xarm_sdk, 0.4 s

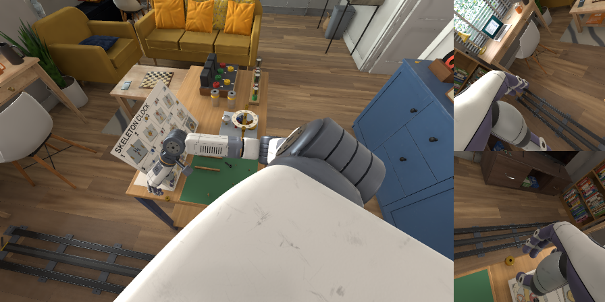R 456 -126 89, 0 0 -100, 26 97 0, 31, tips 15 24 124, 24 70 125, 6 70 125, -10 40 66, -21 40 59. L 539 151 493, 0 0 -100, -100 0 0, 96, tips 15 12 123, 21 -106 124, 4 -106 125, -13 -107 122, -28 -104 102. Base. Head -52 55. Camera 95 -57 737, 36 -45 -82, -78 -62 0
right.set_servo_cartesian([455.6, -125.8, 89.3, -179.8, 0.0, 165.1])
right.set_gripper_position(278)
right.move_thumb(15.2, 23.6, 124.5)
right.move_index(23.7, 70.0, 125.3)
right.move_middle(6.3, 70.1, 125.4)
right.move_ring(-9.8, 40.4, 65.7)
right.move_little(-21.4, 39.6, 59.5)
left.set_servo_cartesian([539.1, 150.7, 492.8, 180.0, 0.0, -90.0])
left.set_gripper_position(850)
left.move_thumb(15.1, 12.0, 123.1)
left.move_index(21.1, -105.6, 124.2)
left.move_middle(4.0, -106.2, 125.3)
left.move_ring(-12.5, -106.9, 121.5)
left.move_little(-28.1, -104.4, 102.2)
base.move(0.0, 0.0, 0.0)
head.move(-51.6, 54.9)

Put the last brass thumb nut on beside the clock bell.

right.set_servo_cartesian([455.8, -107.6, 54.9, -180.1, 0.3, 178.8])
right.set_gripper_position(280)
right.move_thumb(15.9, 23.1, 124.4)
right.move_middle(6.3, 70.2, 125.3)
right.move_ring(-9.8, 40.4, 65.8)
right.move_little(-21.3, 39.6, 59.5)
left.set_servo_cartesian([539.3, 150.7, 492.9, 180.0, 0.0, -90.0])
